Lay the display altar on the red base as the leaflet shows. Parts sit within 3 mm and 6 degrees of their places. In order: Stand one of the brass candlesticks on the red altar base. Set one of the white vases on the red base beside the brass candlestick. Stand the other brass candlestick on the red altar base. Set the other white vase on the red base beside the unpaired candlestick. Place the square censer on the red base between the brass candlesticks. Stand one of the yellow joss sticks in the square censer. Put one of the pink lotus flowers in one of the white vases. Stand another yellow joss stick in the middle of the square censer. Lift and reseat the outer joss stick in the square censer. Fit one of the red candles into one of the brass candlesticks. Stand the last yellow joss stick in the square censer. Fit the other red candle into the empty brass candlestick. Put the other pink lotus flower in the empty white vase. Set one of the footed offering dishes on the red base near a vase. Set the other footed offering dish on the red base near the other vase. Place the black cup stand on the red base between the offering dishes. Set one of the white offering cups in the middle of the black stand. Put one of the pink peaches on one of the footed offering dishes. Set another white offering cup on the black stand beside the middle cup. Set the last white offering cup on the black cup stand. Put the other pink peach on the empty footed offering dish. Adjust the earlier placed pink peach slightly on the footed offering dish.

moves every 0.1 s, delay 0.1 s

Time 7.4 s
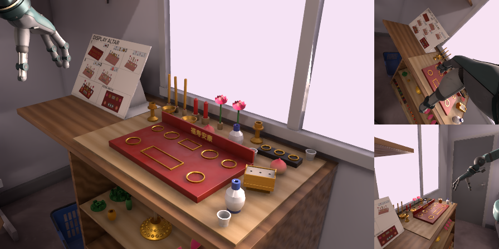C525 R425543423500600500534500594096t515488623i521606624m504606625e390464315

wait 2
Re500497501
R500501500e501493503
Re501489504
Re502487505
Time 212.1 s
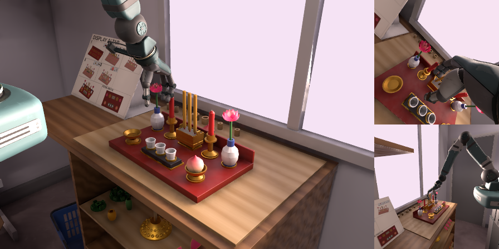C525 R484575474493600495563508577059t515510625i524584625m506584625e443447413

R533496539498499501500
R537506535498500500500
R539512530498501500500
R541518524499502500500
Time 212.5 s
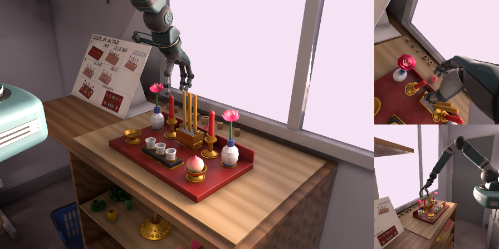C525 R500577490492599491562512577059t515510625i524584625m506584625e451458422

R542524520499503500500
R540531514499503500500
R535537510500503500500
R527542506500503500500
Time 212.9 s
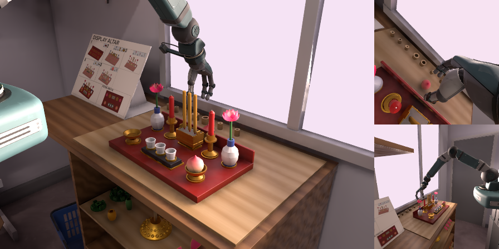C525 R516589497490599489566515574060t515510625i524584625m506584625e462475429

R519543503
R511535500501501499500
R505524499
R501512499
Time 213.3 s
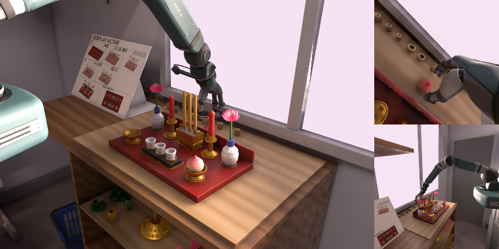C525 R522604498490599489567514573060t515510625i524584625m506584625e467488432

hold
hold
hold
R500506500
R500513500t500504500i500496500m500496500
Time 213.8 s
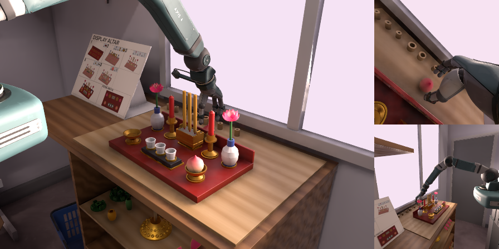C525 R522605498491599490567514573060t515510625i524584625m506584625e467489433

R501517500t501505500i500498500m500498500
R501518500t500503500i500497500m500496500
R500516499t500503500i500498500m500498500
R499512500t500499500i500499500m500499500
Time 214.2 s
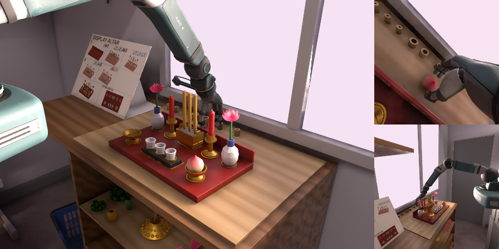C525 R522613498490599489567514573053t515513625i524581625m506581625e469495434

R500506500t500500499m500499500
hold
hold
Rt500505500i500495500m500495500
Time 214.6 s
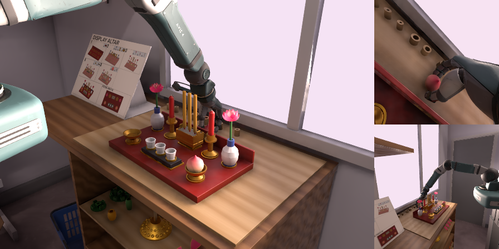C525 R522615498491599490567514573051t515514624i524580625m506580625e469496434

Rm500495500
Ri500495500m500495500
Rt500503500i500495500m500495500
Rt500503500i500495500m500495500
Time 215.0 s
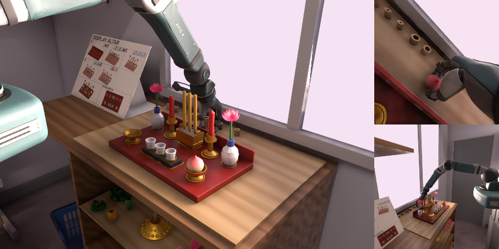C525 R522615498491599490567514573041t515518624i524574625m506574625e469496434

Rt500499500i500495500m500495500
Rt500502500i499500500m500499499
Rt500507499i499499499m500499499
R500499500t501511499i500498500m500498499
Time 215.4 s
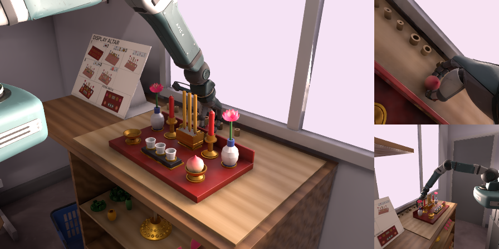C525 R522615498491599490567514573039t515518624i523573625m506572625e469496434

R500493500i500497500m500497499
R500487500i500495499m500495499
R500485500t500509499i499494499m500494499
R500487500
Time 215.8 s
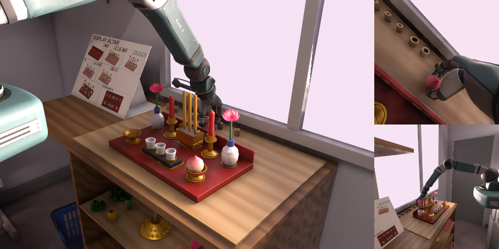C525 R522611498491599490567514573037t515519624i524572625m506571625e468492434

R500493500
hold
hold
hold
R500488500
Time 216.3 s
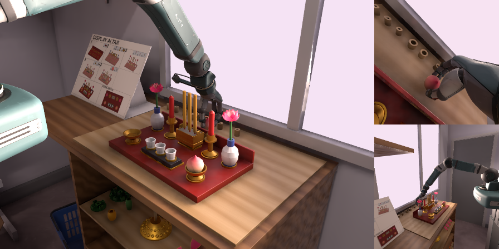C525 R522609498491599490567514573037t515519625i524572625m506571625e468491433

R499475499
R495461498
R490452497500499500500
R483450495
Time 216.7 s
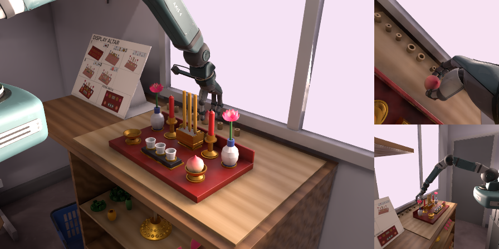C525 R521596497491599490567513573037t515519625i524572625m506571625e464478430

R476453492500498500500
R467459489499497500500
R460466488499496501500
R454475486499495501500
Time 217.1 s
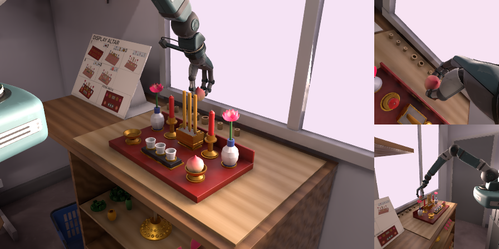C525 R509577493492599490564513576037t515519625i524572625m506571625e454460423

R450483485499494500500
R447492484500493500500
R446499484499493501500
R448508485499493501500
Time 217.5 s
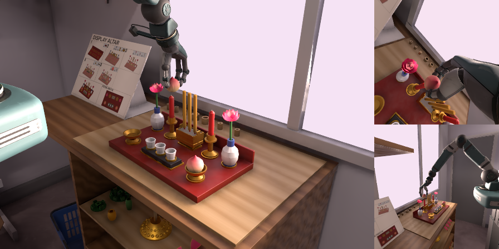C525 R487571486493599489557513581037t515519625i524572625m506571625e442449417

R450517486500493501500
R456528488500493501500
R463538490499494501500
R474547494500496501500
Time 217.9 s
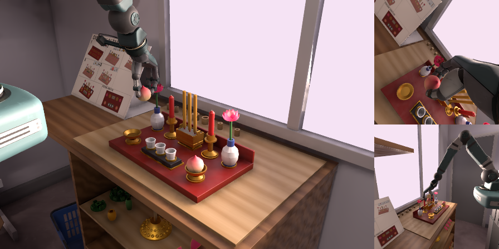C525 R467580480494599488548514587037t515519625i524572625m506571625e438450420

R484549497500497500500
R491542498
R495532499
R498520499
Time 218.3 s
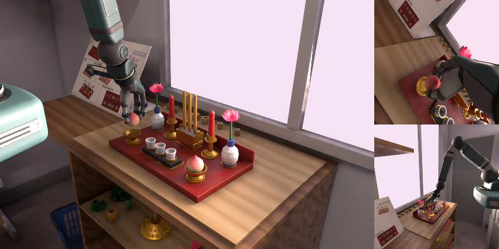C525 R461599478494599487545514588037t515519625i524572625m506571625e442461432

R500511500
R500505500
R500502500
R500501500
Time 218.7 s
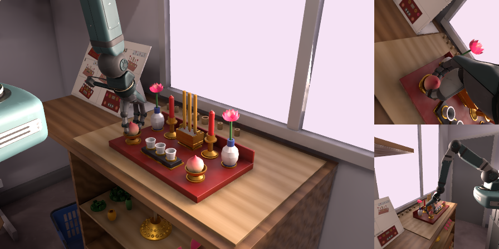C525 R461604478494599488545514588037t515519625i524572625m506571625e443464433

hold
hold
R500500500t501508498i500497499m500497499
Rt500503500i500499500m500499500
Rt500499500i500501500m500501500
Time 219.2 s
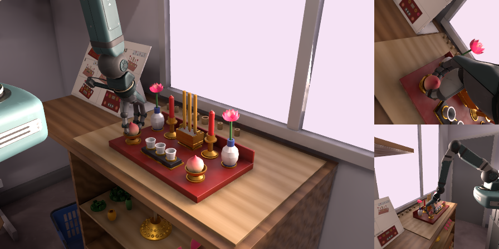C525 R461604478494599488545514588038t515519624i524572625m506571625e443464434

Rt500497500i500503500m500503500
Rt500495500i500505500m500505500
Rt500492500i500509500m500510500
Rt500496500i500506500
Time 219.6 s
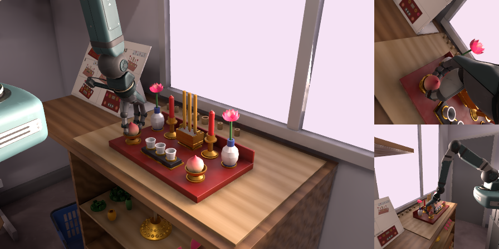C525 R461604478494599488545514588046t515515625i524576625m506575626e443464434

Rm500507500
R500498500m500501500
R500491498
R501481495500501500500t500495500i500506500m500504500
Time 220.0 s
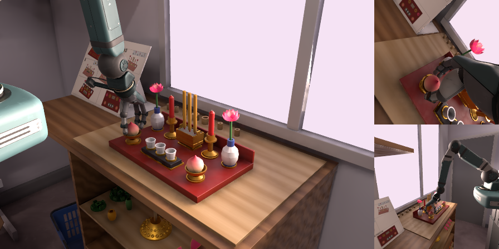C525 R461603478494599488545514588055t515512624i524581625m506583626e442463433

R504470487500503500500t500483500i500518500m500517500
R507463479499504501500t501480500i500521500m500523500
R509462473498505501500t500482498
R510464469498506501500t500491498i500506499
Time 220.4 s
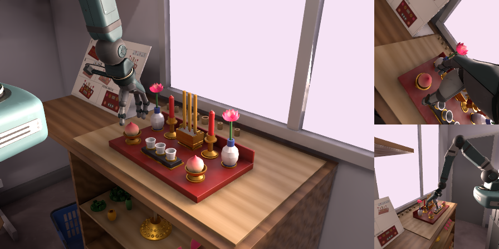C525 R463590471493599487549515586093t515494625i524601625m506602626e439450420

R511466467498507501500i500503499
R512466466498508501500
R512468466498508501500
R512472468497508501500
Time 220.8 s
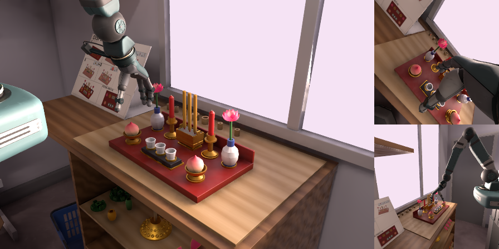C525 R467575457490599486558517580096t515488623i524605624m506606626e434439402

R510480474498506501500
R507488482498504501500
R505494491
R503498497500501500500
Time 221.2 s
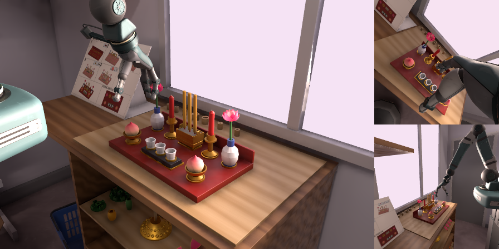C525 R470567447487598485564520575096t515488623i524606624m506606626e430436394

hold
hold
hold
hold
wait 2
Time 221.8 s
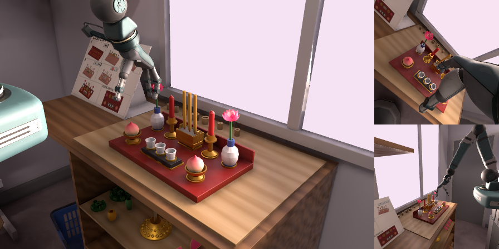C525 R471567447487598485564520574096t515488623i524606624m506606626e430436394

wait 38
R508502495500503500500t500508501i500494501m500496499
R517505490501506499500t500517501i500484501m500488499
R527512485502508497500t500516501m500488500
R535520481503510496500t500513500i500488500m500487500
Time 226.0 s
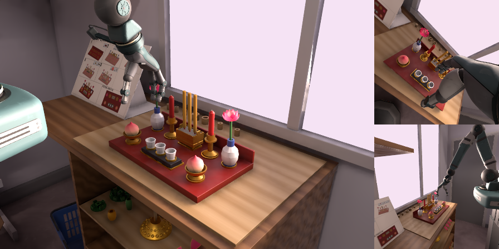C525 R477569443488599488570517569076t515502624i524591625m506596625e434437395

R538525479504512495500i500495500m500489500
R539526478505512494500i500495500m500495500
R539527477504511494500t500502500i500499500m500500501
R538528477503510494500t500505500i500498500m500499500
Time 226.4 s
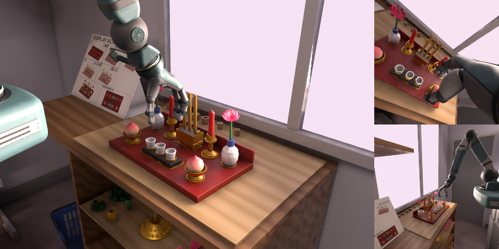C525 R494581435493600496582508557062t515509624i524585625m506587625e449444399

R537529478503510495500t500500501i500499500m500497500
R533528480502509495500t500499500
R524523485501506496500
R515516491501504498500
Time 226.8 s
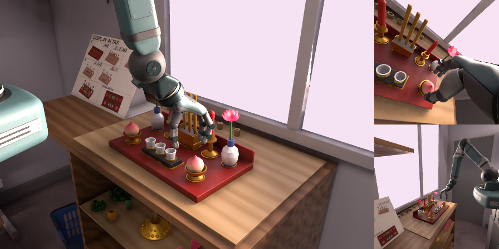C525 R507592428499600500589501546060t515510624i524584625m506584625e464454401

R507508495
hold
hold
R500500499
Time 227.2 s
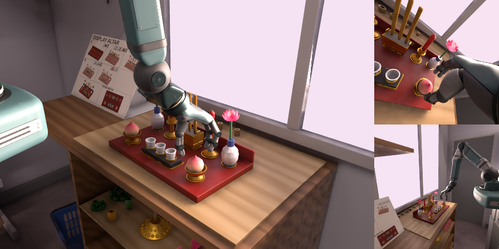C525 R509594426500600500589500545060t515509624i524584625m506584625e466456401

R500502500
R500507500
R500512500t500504500i500495500m500496500
R501516499i500498500m500498500
